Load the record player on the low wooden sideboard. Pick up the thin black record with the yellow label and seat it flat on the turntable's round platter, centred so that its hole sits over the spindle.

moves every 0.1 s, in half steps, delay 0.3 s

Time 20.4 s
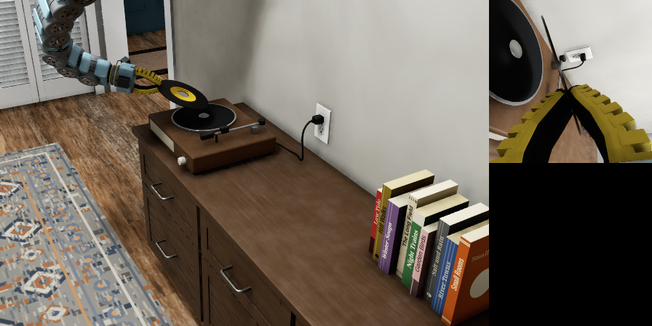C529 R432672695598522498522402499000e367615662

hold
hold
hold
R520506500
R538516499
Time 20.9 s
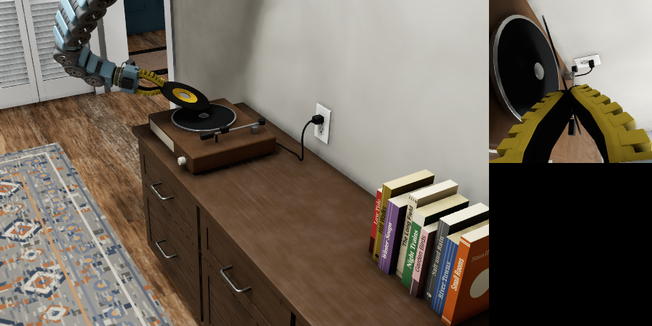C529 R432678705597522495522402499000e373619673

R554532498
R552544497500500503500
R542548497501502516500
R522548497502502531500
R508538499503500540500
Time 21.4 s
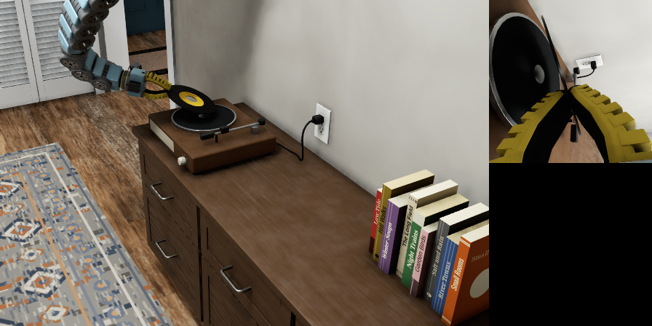C529 R441683705598522495522402499000e380624674

R504528498502498541500
R501524498503498542500
R501522498503498542500
R498520499503498540500
R498514499502500531500
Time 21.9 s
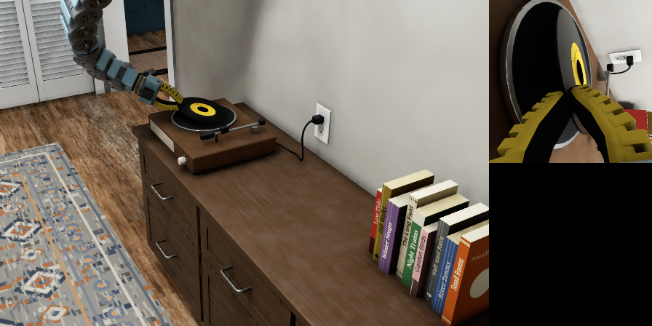C529 R446694704587549495549413498000e376618671

R498508499503500520500
R500502500501500508500
hold
hold
R500502500500500503510
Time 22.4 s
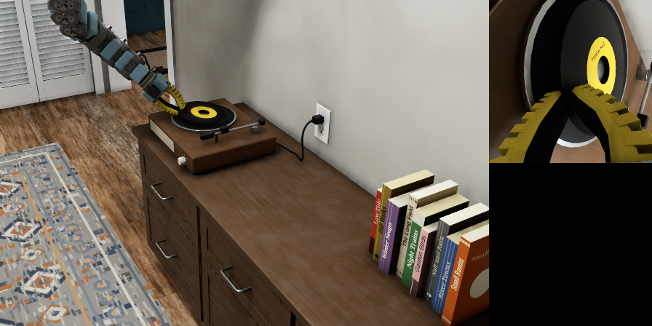C529 R446698705571570497570429496004e374612676

R500502500500500503508
hold
R498500499
hold
R496498499
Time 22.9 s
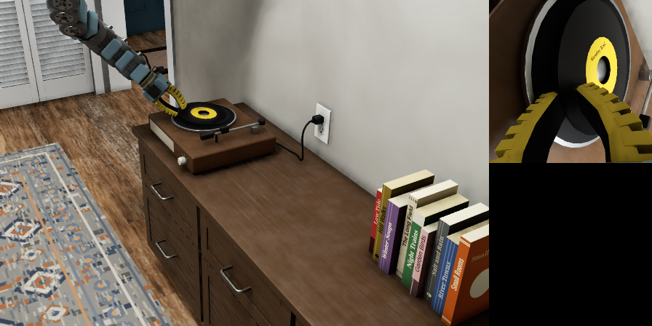C529 R446698705571571497571429496015e374611676

R490498500499500502500
R483498500500500503500
R479494502500500503500
R477480500499500504500
R479464502501500506500
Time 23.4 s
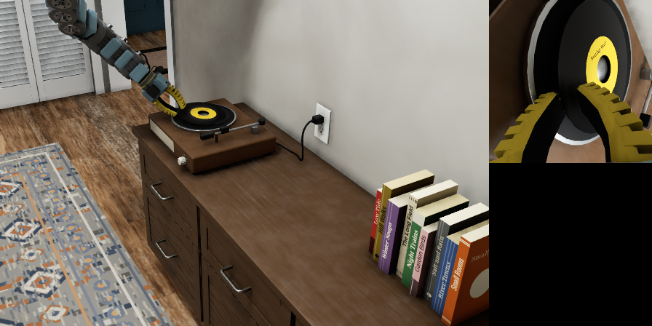C529 R444698705570572496571430496015e373610676

R484460501501500506500
R489462502
R494474501
R500490500500500500500
hold
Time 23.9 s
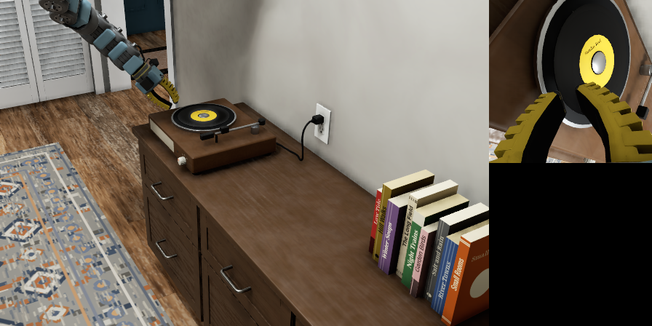C529 R438690705566575497575434496015e368600677

hold
R492486501500500497540
R482470501500500493540
R472466501500500490540
R467466500500500490540
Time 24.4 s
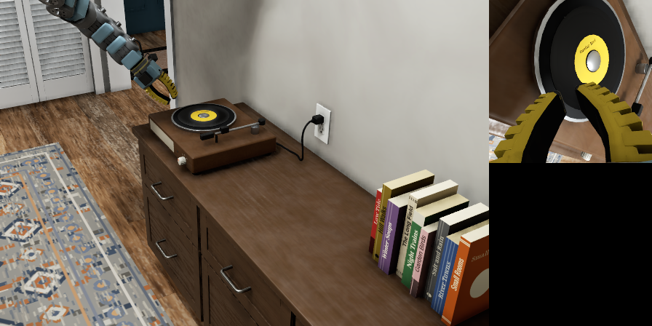C529 R438687705566575497575434496015e367598677

R462466501499500492540e488496463
R451466499498500489521e487504458
R442466501498500489500e486504462
R445472504498500489500e488506476
R456482502499500492500e490504487
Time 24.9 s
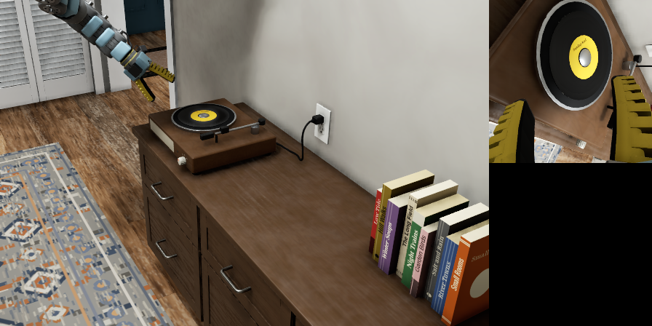C529 R429678705572570497570428497091e363595668

R474492501e494500495
R494496501
hold
hold
R500500500
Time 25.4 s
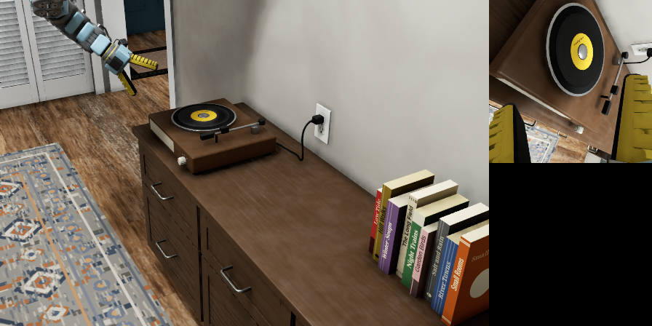C529 R418673706576565497565424497092e361595664

hold
hold
hold
hold
hold
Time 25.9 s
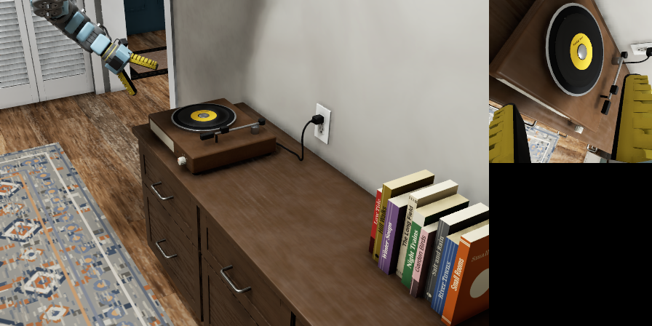C529 R418673706576565497565424497092e361595664

hold
hold
hold
hold
hold
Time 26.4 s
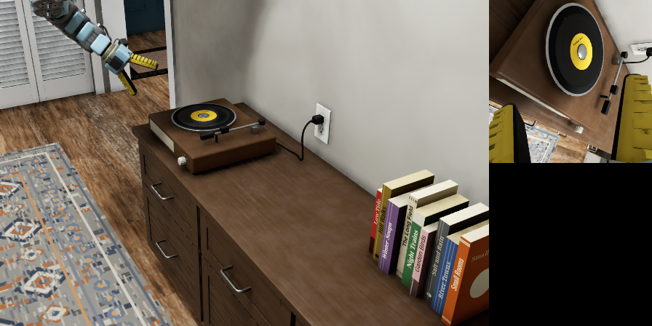C529 R418673706576565497565424497092e361595664

done
